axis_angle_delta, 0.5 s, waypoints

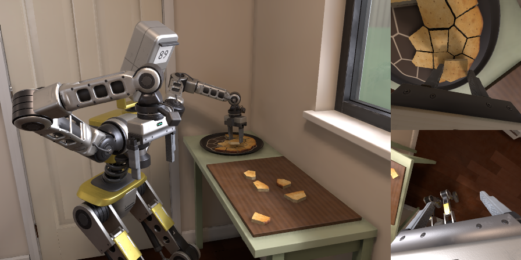R 357 -345 317, 0 0 -100, -13 -99 0, 110. L 194 589 63, 7 -2 -100, 94 -34 7, 57. Base. Camera 815 -972 650, -46 84 -31, 88 47 -2

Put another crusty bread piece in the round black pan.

right position: 0.0 0.0 0.0
left position: -7.8 10.5 -1.6; rotation: -0.08 -0.08 0.99 6.2; gripper: 5.5
